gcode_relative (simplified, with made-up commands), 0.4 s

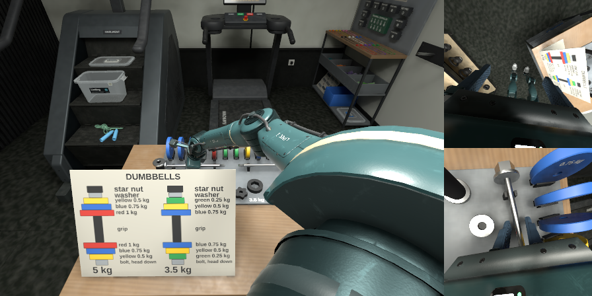R 621 -464 35, 50 -4 -87, 61 -69 39, 30. L 547 180 496, 0 0 -100, 0 -100 0, 110. Base. Head -49 39. Camera 86 -65 656, 51 -59 -63, -75 -66 0

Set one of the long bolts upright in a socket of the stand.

T1 G91 G1 X0.6 Y-0.3 Z-0.3 A0.0 B0.0 C0.0 S0.0
